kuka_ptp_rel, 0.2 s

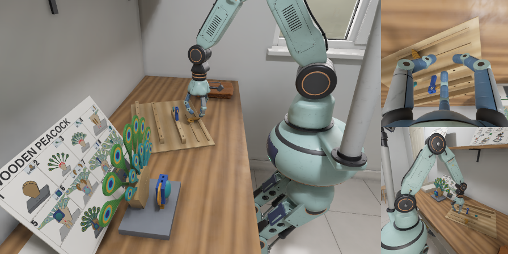R joints 17 21 122 5 31 -80, 374 -113 110, -1 1 -100, 52 85 1, 39, tips 0 -27 147, 24 13 146, -24 13 147. Torso joints 283. Base. Camera 312 805 595, 9 -85 -52, -99 -11 2

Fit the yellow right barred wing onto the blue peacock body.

PTP_REL {A1 5.47, A2 5.10, A3 -5.16, A4 1.41, A5 0.35, A6 -12.71}
